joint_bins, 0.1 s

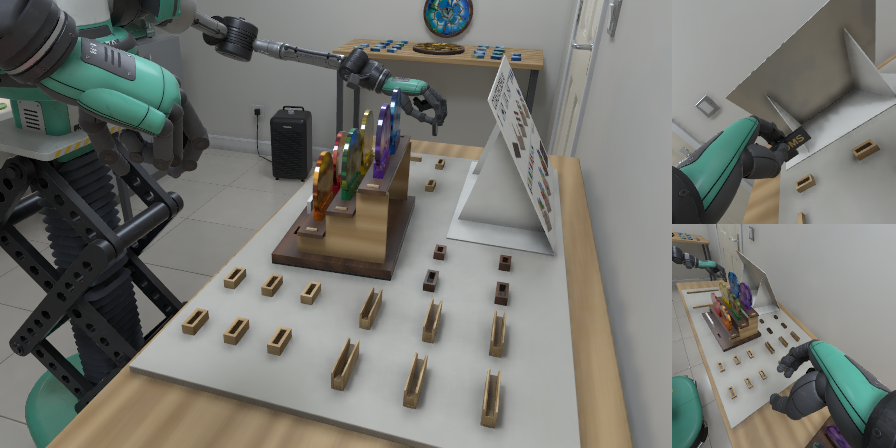R joints 87 68 -62 62 117 -91 -30, 506 -427 318, -24 31 -92, 82 58 -1, 32, tips 15 23 125, 24 71 125, 6 70 125, -10 40 66, -21 39 60. L joints 29 61 -30 87 36 -23 31, 632 416 122, 49 0 -87, -87 -1 -49, 1, tips 20 -63 113, 21 -78 126, 3 -78 125, -10 -40 66, -22 -39 59. Torso joints 287. Base. Camera 825 -826 501, -28 84 -46, 95 32 1

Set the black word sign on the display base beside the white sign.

128 128 128 128 128 128 128 87 128 128 128 128 128 128 128 128 128 128 128 128 128 128 128 124 132 132 146 118 115 143 0 128 128 128 128 128 128 128 130 128 128 128 128 128 128 128 128 128 128 128
